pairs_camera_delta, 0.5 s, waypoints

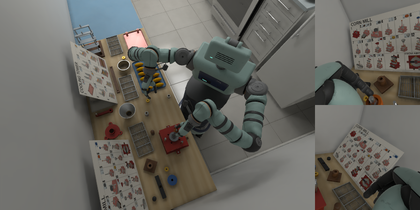R -27 -56 840, 34 63 69, -67 68 -29, 21, tips 12 16 105, 12 63 106, 5 36 62. L 97 131 808, -34 22 92, 43 -83 35, 11, tips 14 -22 105, 13 -54 106, 6 -37 57. Base. Camera 1047, -3 -39 -92

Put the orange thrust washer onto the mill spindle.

R: position x=+0 y=+0 z=+0 grip=+1 thumb thumb_x=+0 thumb_y=-1 thumb_z=+0 middle middle_x=+0 middle_y=+0 middle_z=-1 | L: position x=+2 y=+35 z=+83 grip=-11 thumb thumb_x=+1 thumb_y=-5 thumb_z=-1 index index_x=+1 index_y=+6 index_z=-2 middle middle_x=+0 middle_y=+0 middle_z=+0 | base forward=+0 left=+0 turn_left=+0.0
